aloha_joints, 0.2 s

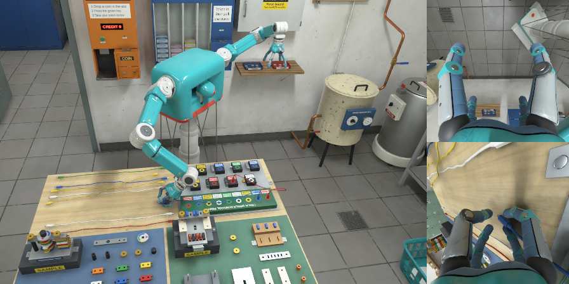R joints 43 73 -75 85 73 -95 32, 296 -576 24, -51 -40 -76, 86 -22 -46, 30, tips 0 -21 123, 22 0 123, 0 22 123, -21 0 123. L joints 66 96 -29 111 -64 115 -49, 327 425 424, 0 0 -100, 0 -100 0, 126, tips 0 73 123, 73 0 123, 0 -73 123, -73 0 123. Torso joints 551. Base. Camera 1132 -1393 1267, -45 66 -60, 81 59 4
[1.145, 1.682, -0.509, 1.935, -1.120, 2.014, -0.861, 1.00, 0.000, 0.073, 0.123, 0.073, 0.000, 0.123, 0.000, -0.073, 0.123, -0.073, 0.000, 0.123, 0.747, 1.275, -1.302, 1.484, 1.269, -1.658, 0.553, 0.24, 0.000, -0.021, 0.123, 0.022, 0.000, 0.123, 0.000, 0.022, 0.123, -0.021, 0.000, 0.123, 0.551, 0.000, 0.000, 0.000]

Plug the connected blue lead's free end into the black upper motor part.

[1.144, 1.681, -0.509, 1.936, -1.121, 2.013, -0.860, 1.00, 0.000, 0.073, 0.123, 0.073, 0.000, 0.123, 0.000, -0.073, 0.123, -0.073, 0.000, 0.123, 0.762, 1.261, -1.339, 1.461, 1.277, -1.635, 0.552, 0.24, 0.000, -0.021, 0.123, 0.022, 0.000, 0.123, 0.000, 0.021, 0.123, -0.022, 0.000, 0.122, 0.552, 0.000, 0.000, 0.000]
